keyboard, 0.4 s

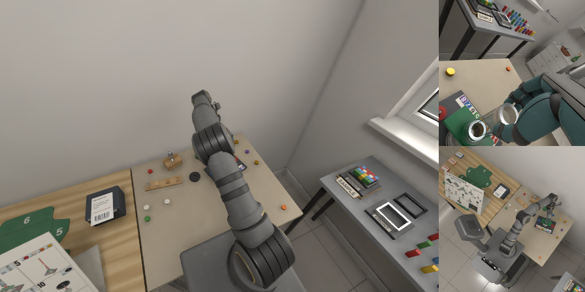R 27 575 531, 4 100 0, 75 -3 -66, 26, tips 13 20 104, 18 58 105, 3 58 105. Base. Camera 749, 0 74 67, 100 0 0

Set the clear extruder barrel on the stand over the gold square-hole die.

> q8 z7 thumb 1 -5 0 index -1 5 0 middle 0 6 0
